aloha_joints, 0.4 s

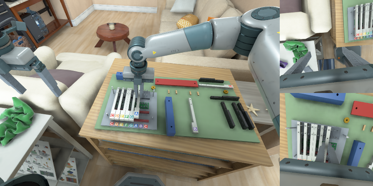R joints 98 9 -106 101 -85 74 -90, 534 50 81, 0 0 -100, 1 -100 0, 12. L joints 114 78 -95 133 -74 100 -124, 395 400 236, 0 0 -100, 0 -100 0, 128. Torso joints 665. Base. Camera 131 10 586, 64 6 -77, 9 -100 0
[1.994, 1.365, -1.656, 2.316, -1.284, 1.752, -2.168, 1.00, 1.709, 0.157, -1.850, 1.755, -1.485, 1.297, -1.579, 0.09, 0.665, 0.000, 0.000, 0.000]

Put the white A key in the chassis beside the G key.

[1.994, 1.366, -1.656, 2.315, -1.284, 1.752, -2.169, 1.00, 1.702, 0.156, -1.854, 1.755, -1.494, 1.291, -1.578, 0.07, 0.665, 0.000, 0.000, 0.000]
